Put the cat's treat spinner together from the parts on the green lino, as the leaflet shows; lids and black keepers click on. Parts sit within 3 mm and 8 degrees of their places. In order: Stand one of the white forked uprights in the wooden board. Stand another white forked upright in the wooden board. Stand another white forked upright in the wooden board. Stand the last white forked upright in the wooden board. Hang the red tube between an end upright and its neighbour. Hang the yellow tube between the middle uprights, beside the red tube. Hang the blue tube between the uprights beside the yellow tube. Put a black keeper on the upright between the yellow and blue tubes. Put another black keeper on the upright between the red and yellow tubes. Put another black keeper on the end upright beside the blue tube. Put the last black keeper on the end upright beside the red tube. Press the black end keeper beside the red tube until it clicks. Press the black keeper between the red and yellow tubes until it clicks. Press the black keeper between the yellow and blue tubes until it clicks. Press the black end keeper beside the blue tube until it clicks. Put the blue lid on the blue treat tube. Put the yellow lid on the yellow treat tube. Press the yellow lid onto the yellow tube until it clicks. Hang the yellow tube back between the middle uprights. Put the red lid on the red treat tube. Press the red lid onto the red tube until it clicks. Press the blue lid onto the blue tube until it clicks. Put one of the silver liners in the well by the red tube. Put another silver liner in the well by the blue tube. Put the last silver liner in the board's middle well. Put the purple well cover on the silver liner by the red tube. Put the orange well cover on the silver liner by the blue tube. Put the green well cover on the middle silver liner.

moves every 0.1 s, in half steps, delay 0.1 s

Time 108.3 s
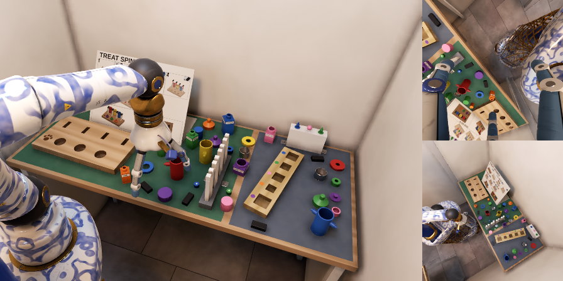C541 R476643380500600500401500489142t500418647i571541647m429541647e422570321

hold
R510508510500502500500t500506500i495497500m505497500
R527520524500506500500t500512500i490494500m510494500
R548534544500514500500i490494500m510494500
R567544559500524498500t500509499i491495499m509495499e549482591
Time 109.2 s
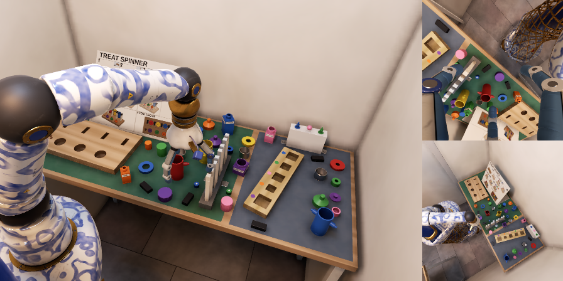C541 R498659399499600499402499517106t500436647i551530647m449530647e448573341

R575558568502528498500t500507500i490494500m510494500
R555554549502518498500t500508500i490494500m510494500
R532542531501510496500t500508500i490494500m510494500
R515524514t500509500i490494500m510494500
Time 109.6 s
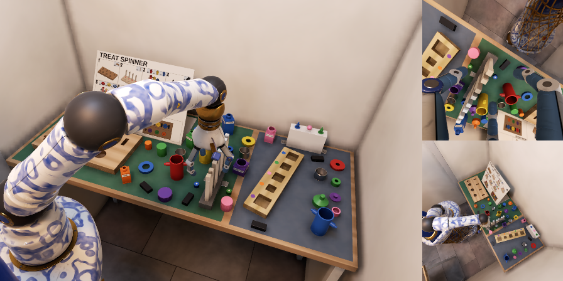C541 R510670410499600500405499531082t500445647i540523647m460523647e463583349

R503508504t500509500i489494500m511494500
Rt500509500i489494500m511494500
R500500500t500512500i489494500m511494500
Rt500512500i495497500m505497500
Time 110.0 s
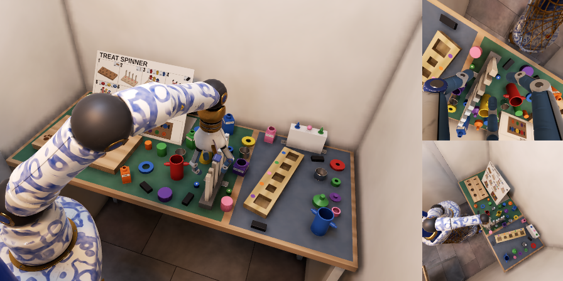C541 R511671411500600500405500532060t500455647i529517647m471517647e463584350

Rt500512500i496497500m504497500
Rt500512500
Rt500509498i486492495m514492495
Rt500502500i499500500m501500500
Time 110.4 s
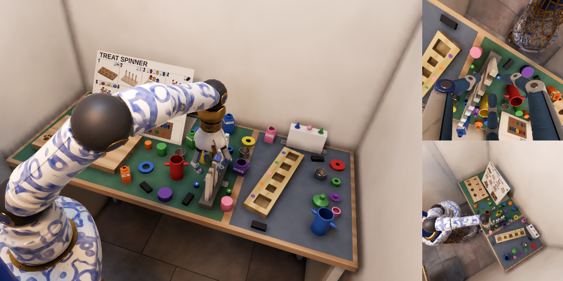C541 R511671411500600500405500532041t500470647i524514647m476514647e463584350

Rt500503499i497499499m503499499
R500512500t500501501i506503502m494503502
R498532500
R498550498
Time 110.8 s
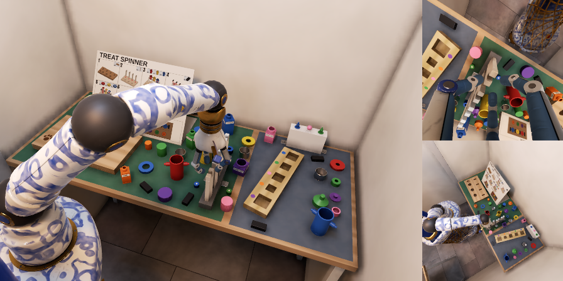C541 R511673411500600500405500532035t500473646i521512646m479512646e464584350

R500560498m499501500e519518503
R500558498e517518505
R500544500e513514504
R498526500e509508503
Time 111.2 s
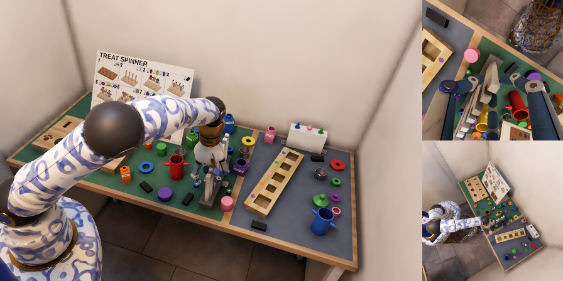C541 R511685410500600500405500532038t500473647i523513647m477513646e467587350

Re504502501
hold
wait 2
Rt500506500i495498500m504498500
Rt500511500i490495500m509495500
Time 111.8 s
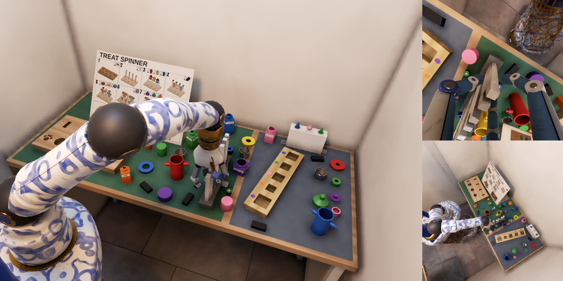C541 R510687410500600500405500532036t500474647i523513647m477513646e468588350

Rt500512500i489494500m510494500
Rt500506500i490494500m510494500
Rt500500499i499499500m504497500
Rt500502499i498498499m503498499
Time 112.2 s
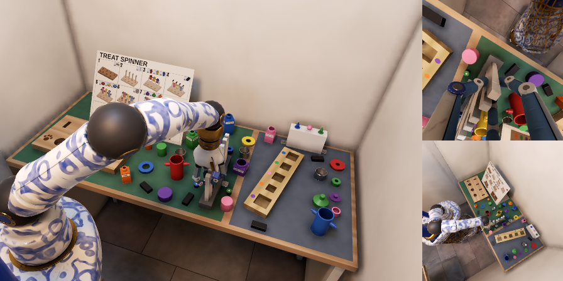C541 R510687410500600500405500532018t500481648i514509648m486509647e468588350

Rt500514494i487492492m511493493
Rt500524488i476485483m522486484
Rt500529483i469481475m529481476
Rt500528483i476481480m523481480
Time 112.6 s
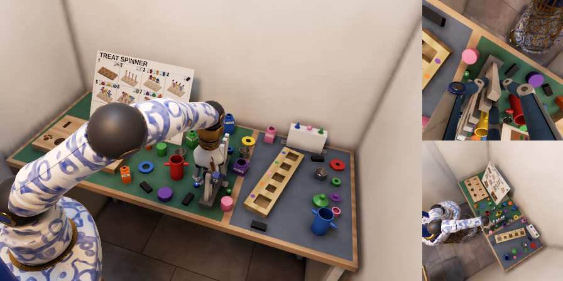C541 R510687410500600500405500532009t500484647i506508644m493508644e468588350

Ri481481482m520481482
Rt500527484
Ri482480483m519481483
hold
Rt500527483i483479483m518480483
R500490500
R500474500
R498450500
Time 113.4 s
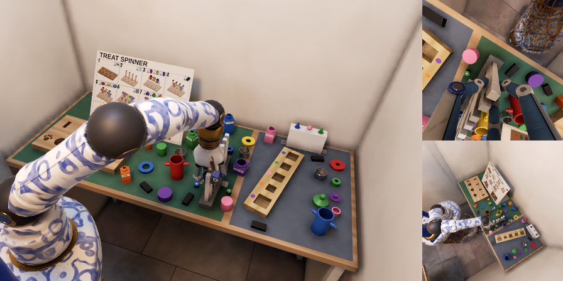C541 R510686410500600500405500532007t500484647i505507644m494507644e468588350

R493422505502498502500t500528482i484479483m517479483
R478406514e460462501
R456404526i485478484m516479484
R431422545
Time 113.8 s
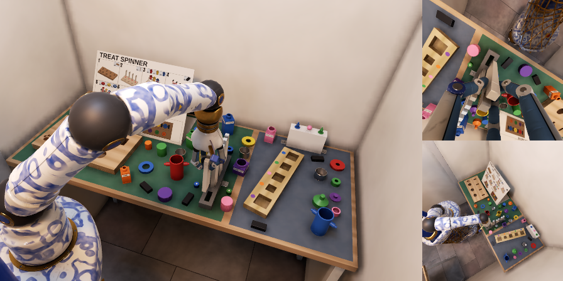C541 R508670412500600501405500531007t500484647i505507644m494507644e463583349

R408450557500502500500
R397476563t500529482i486478485m515479485
R392492566502500502500e461474531
R394500567502500502500i487478486m514479485
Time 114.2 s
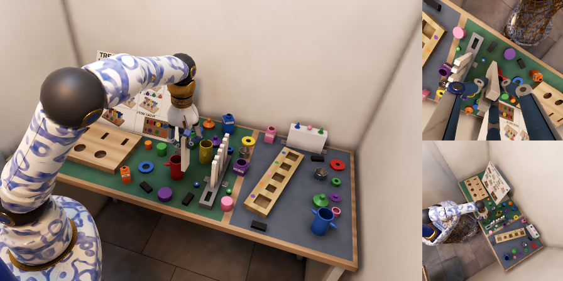C541 R489660424501600501405501532007t500483647i505507644m494507644e453575354

R394502565
R391504564504502499500
R389506564t500530481i488477486m513478485
R391506562e475492543
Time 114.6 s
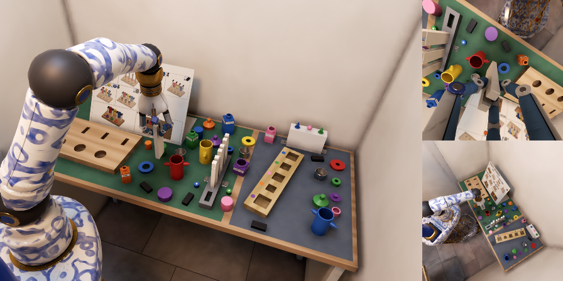C541 R464661440502600503406501533007t500483647i506507644m494507644e445570364

R393506562502500502500e478496547
R391506562504500501500i490477486m512478486e482498548
R389506562e487504551
R391508562504502501500m511478486e488508557
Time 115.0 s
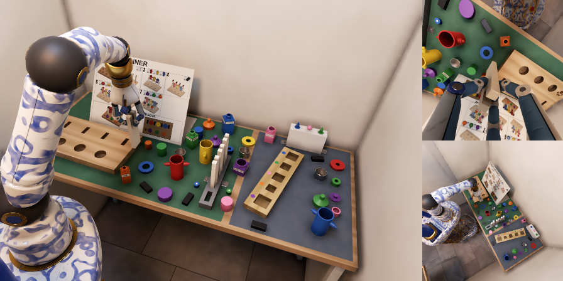C541 R441662453502600504406501533007t500483647i506507644m494507644e441570374

R391510560t500530480i491477487e486512561
R391508560m510477486e483514566
R391510560504500499500
R391510560
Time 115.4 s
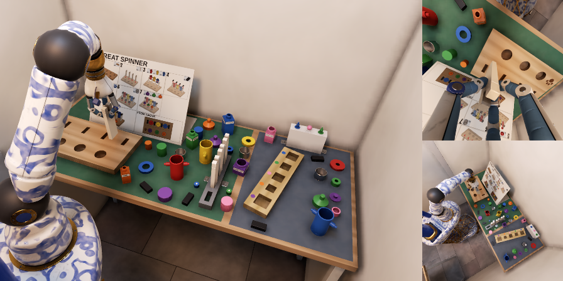C541 R419665466503600506406501534007t500483647i506506644m493506644e437573388

R390508558504500501500
R391508560
R391510560
R391510560504500499500e460548582
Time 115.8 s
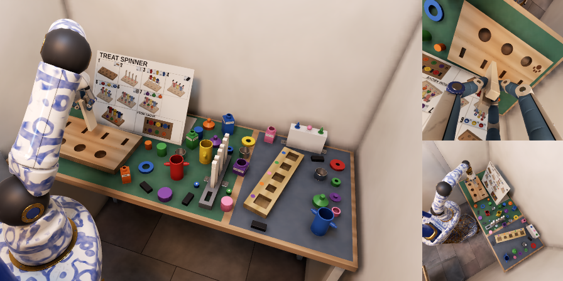C541 R399667477503600507406500534007t500483647i506506644m493506644e433578401

R390510558e462560582
R392510558e451562580
R393510560e442568575
R409518551502502502500e444562561
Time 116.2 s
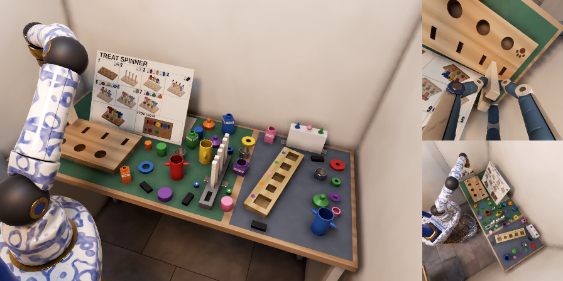C541 R374669491504600508406501534007t500483647i506506644m493506644e420594422

R441534533e463550541
R471534517t500532479i492478488m510478487e486536525
R491520508e502522514
R498506502e507510507
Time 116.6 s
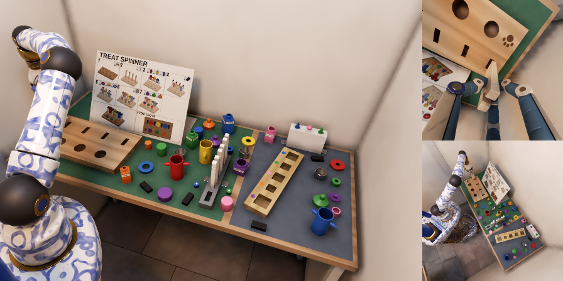C541 R365675496504600508406500535007t500483647i506506644m493506644e415602429

R502500500502500500500e506502501
hold
hold
hold
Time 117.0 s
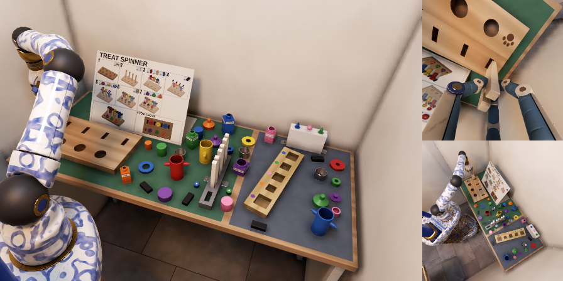C541 R365676496504599509406500535007t500483647i506506644m493506644e416603429

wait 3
R507508505498500498500
R514516510495498497500
R512518508
R505514503
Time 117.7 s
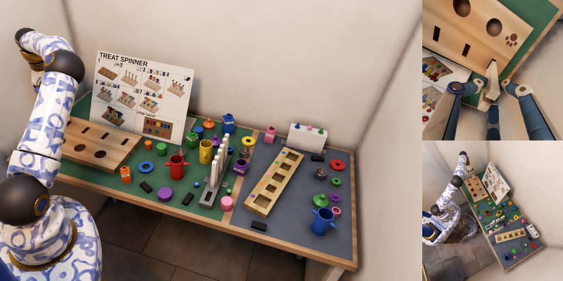C541 R367678497505600507406502534007t500483647i506506644m493506644e415604430

R500512500
R500510500
R500508498
R499506496t500532478i493478489m509478488
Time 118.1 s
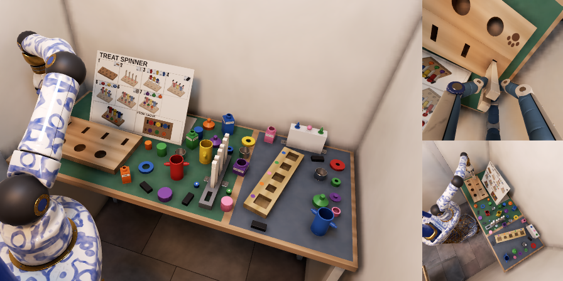C541 R367680497505600507406502534007t500483647i506506644m493506644e416606431

R500504500496500501500
R501502504492500503500
R503506508490500504500
R504510510492500503500
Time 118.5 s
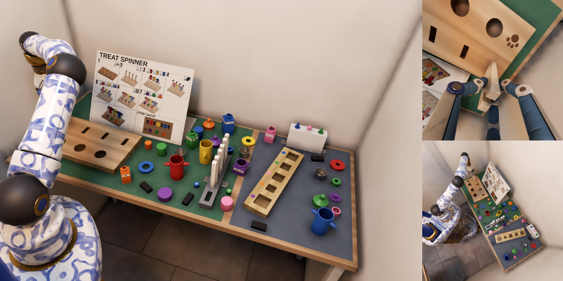C541 R367681497504600504406502534007t500483646i506506644m493506644e415607432

R503518508494500501500
R503524506494500501500
hold
R500506502
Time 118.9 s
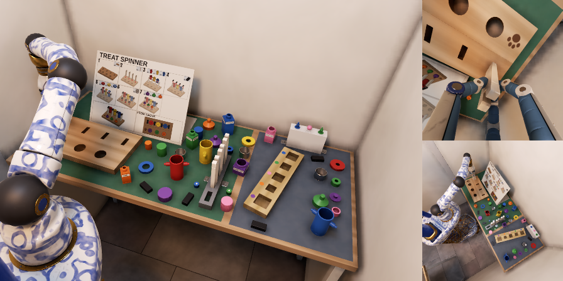C541 R368685499502600499406502534007t500483646i506506644m493506644e414612434

hold
hold
Rt500518491i495489495m506490495
Rt500501500i499500500m501500500
Rt500499500i501500500m499500500
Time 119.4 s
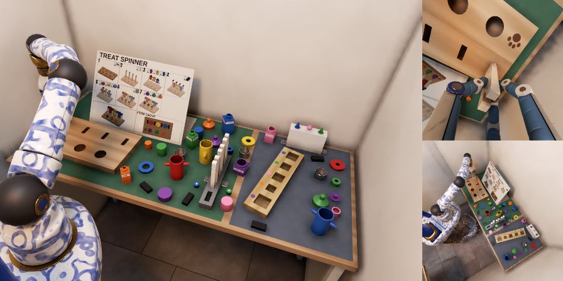C541 R368686499502600499406502534008t500483647i506507644m493507644e414612434

Rt500498500i502500500m498500500
Rt500499499i502500499m498500499
Rt500498499i503501500m497501500
Rt500495499i511504501m491504501
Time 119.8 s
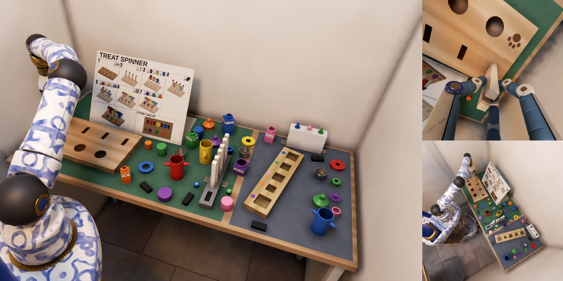C541 R368686499502600499406503534013t500479647i507508644m491508644e414612434

Rt500495500i512504502m490504502
Rt500497500
Rt500501500m495501501
Ri502500501
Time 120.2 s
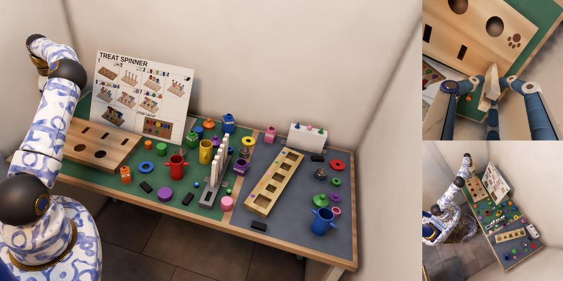C541 R368686499502600499406503534029t500475646i518511646m483511646e414612434

Rm498500501
hold
hold
R500486500t500497500i503502500m497502500
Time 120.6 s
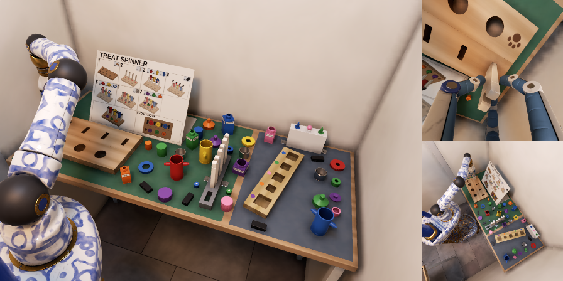C541 R368686499502600499406503534030t500477646i520512647m480512647e414612434

R500470500m497502500
R502446498t500497500i503502500
R509432494i502501500m498501500
R545442478
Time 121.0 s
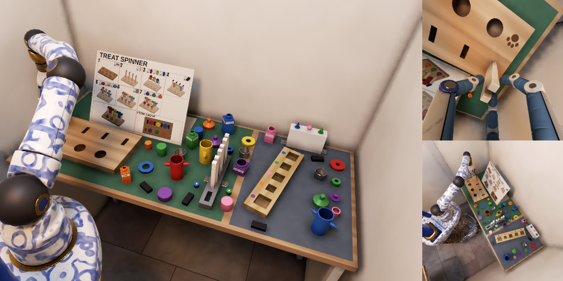C541 R368678499502600499406503534037t500474646i523513647m477513647e414608432

R584464459
R610480446
R616490443
R616496443
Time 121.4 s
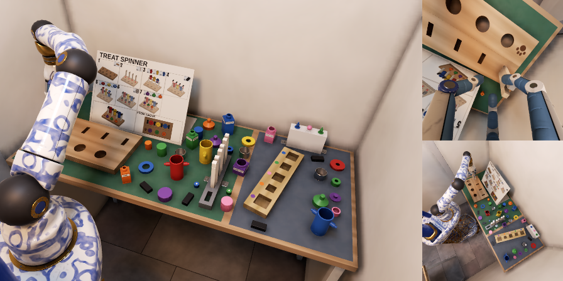C541 R382671492502600500406502534038t500473646i523514647m477514647e427601425

R618498443e581462427
R618498443
R618498443
R618498443
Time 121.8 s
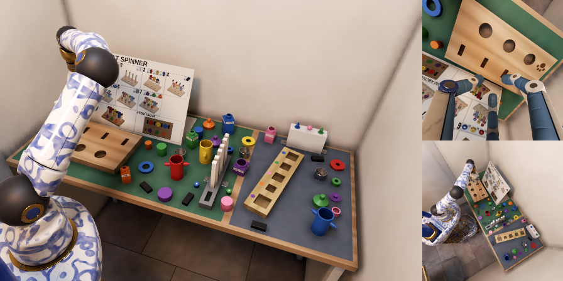C541 R409670478502600500406502534038t500473646i523514647m477514647e448591406

R618498443
R616498443500498500500
R616500443
R618500443
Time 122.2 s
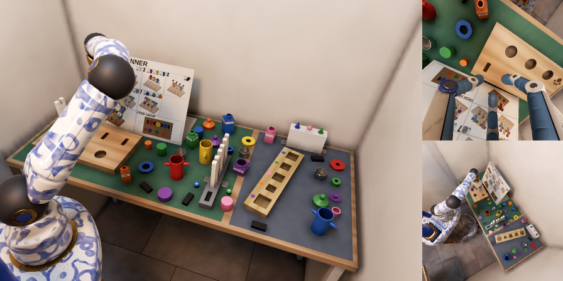C541 R433669466501600500406501533038t500473646i523514647m477514647e460589389

R616498445
R616498445498500500500
R616500443
R616500443
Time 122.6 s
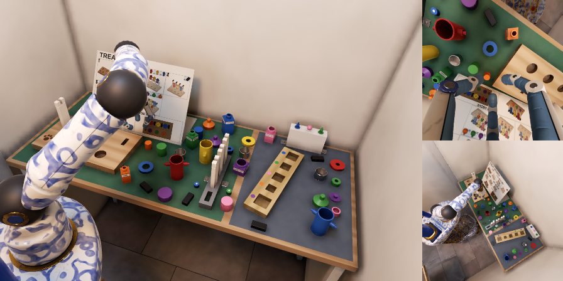C541 R454669456501600500406500533038t500473646i523514647m477514647e465589377

R616500443
R616500443500498498500
R616500443
R616498445500500500500
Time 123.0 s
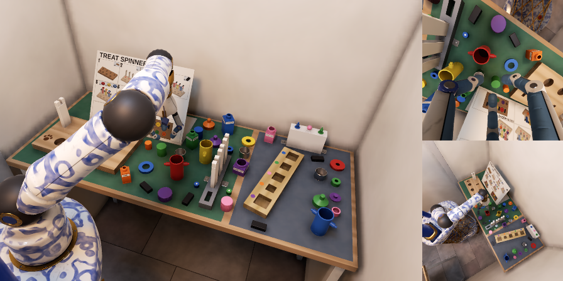C541 R481669442500600500405500532038t500473646i523514647m477514647e472593361

R616498445500500500500
R614498445
R606500447
R584510459
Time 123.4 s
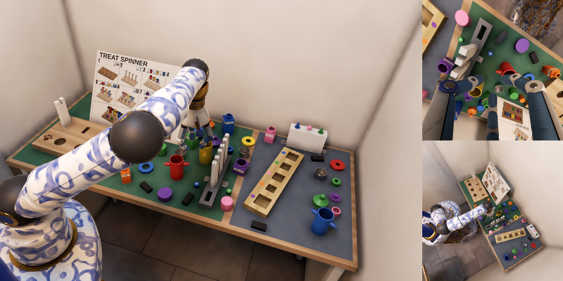C541 R505669430499600501405499532038t500473646i523514647m477514647e476599354

R560518471
R530514487
R511508496
hold
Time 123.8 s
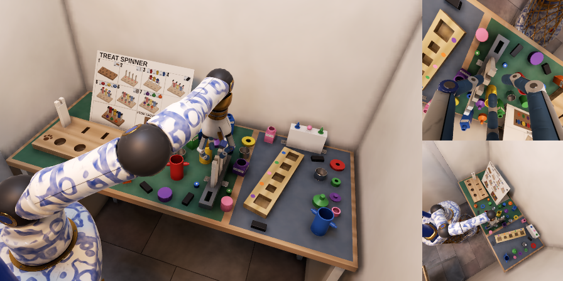C541 R516672424499600500405499532038t500473646i523514647m477514647e478602353

hold
hold
hold
hold
R498520500
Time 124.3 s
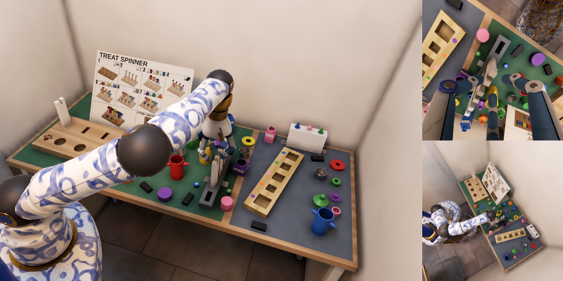C541 R516672425500600500405500532038t500473646i523514647m477514647e478602353

R500542502500498500500
R500558502
R502560502
R500548498
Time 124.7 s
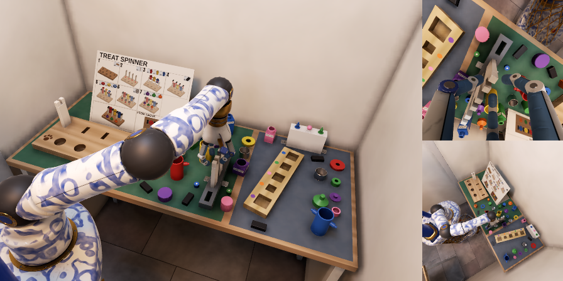C541 R516681425500600500405500531038t500473646i523514647m477514647e481606353

R500532500
R500516500
hold
hold
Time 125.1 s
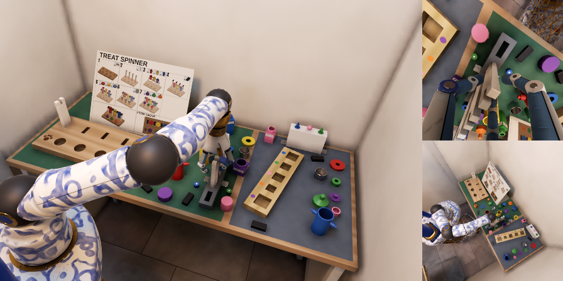C541 R516687425500600500405500531038t500473646i523514647m477514647e482608353

hold
Rt500505500i495497500m505497500
Rt500511500i490494500m510494500
Rt500512500i490494500m510494500
Rt500507500i494497500m506497500
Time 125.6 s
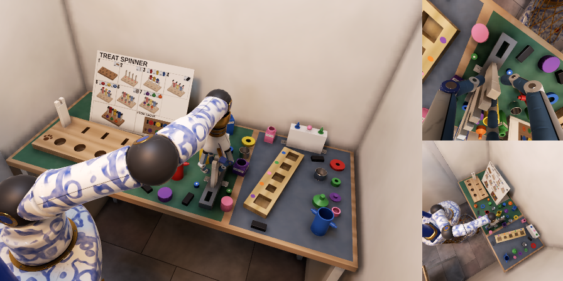C541 R516687425500600500405500531030t500477647i520512647m480512647e482608353

Rt500507497i490494495m510494495
Rt500516491i479487486m520487486
Rt500524484i471481476m529482476
Rt500525484i477483480m523483480
